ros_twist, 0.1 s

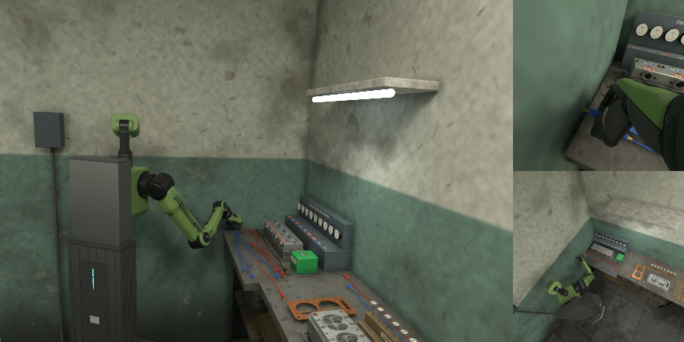R 620 -349 825, 38 18 -90, 53 -85 5, 1, tips 18 35 106, 19 57 108, 7 44 63, -10 43 55. Base. Camera -1250 -967 1513, 95 25 -16, 26 -96 5

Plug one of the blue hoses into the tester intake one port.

twist: {linear: {x: -0.068, y: -0.165, z: 0.191}, angular: {x: -0.66, y: -0.06, z: 0.13}}
gripper: {position: 0.000}
thumb: {thumb_x: 0.000, thumb_y: -0.030, thumb_z: 0.020}
index: {index_x: -0.011, index_y: 0.030, index_z: 0.030}
middle: {middle_x: 0.000, middle_y: 0.000, middle_z: 0.000}
ring: {ring_x: 0.000, ring_y: 0.000, ring_z: 0.000}
cmd_vel: {linear: {x: 0.000, y: 0.000}, angular: {z: 0.00}}
